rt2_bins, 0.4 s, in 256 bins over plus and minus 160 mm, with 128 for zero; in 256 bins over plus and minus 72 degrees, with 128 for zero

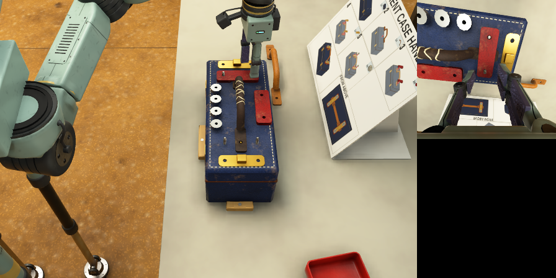R 676 217 974, 0 0 -100, -3 100 0, 43. Base. Camera 521 -524 1639, 4 62 -78, 100 -8 -1

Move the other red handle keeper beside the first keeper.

0 129 126 128 128 128 119 164 128 128 128
